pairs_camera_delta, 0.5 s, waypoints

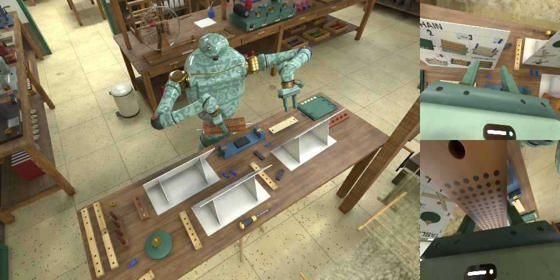R 87 -81 1406, 48 54 69, -10 -74 66, 58. L 451 -178 1362, 23 90 36, -90 34 -26, 46. Base. Camera 1279, -6 -67 -74

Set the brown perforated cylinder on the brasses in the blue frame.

R: position x=+105 y=+36 z=+170 rotation rx=-1.1 ry=-13.9 rz=-15.7 grip=-11 | L: position x=+0 y=+0 z=+0 rotation rx=+0.0 ry=+0.0 rz=+0.1
